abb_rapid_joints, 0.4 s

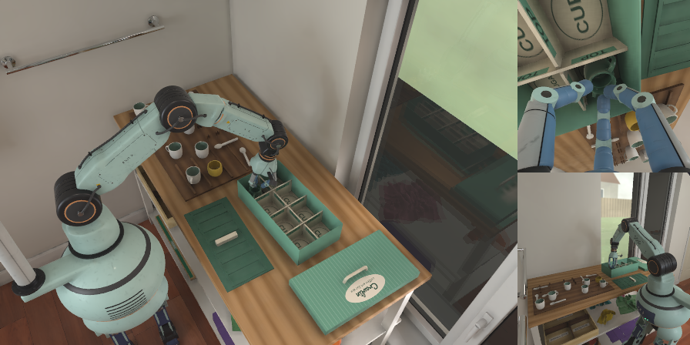R joints 97 54 76 17 64 -156, -62 -564 92, 17 18 -97, 65 72 24, 12, tips 0 -25 146, 8 4 147, -7 4 147. Torso joints 281. Base. Camera -956 -32 1274, 58 -35 -73, -52 -85 0
MoveAbsJ [97.5,53.7,76.1,17.3,64.1,-155.9], vmax, fine, tool0;
g_MoveTo 11.8;
Set_thumb [0.0,-24.7,146.4];
Set_index [7.5,4.2,146.8];
Set_middle [-7.3,4.0,146.6];
Set_torso [281.1];
Set_base [0.0,0.0,0.0];

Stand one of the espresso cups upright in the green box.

MoveAbsJ [92.1,41.4,91.1,17.7,58.3,-153.3], vmax, fine, tool0;
g_MoveTo 11.2;
Set_index [6.9,4.5,146.0];
Set_middle [-6.7,4.2,146.4];
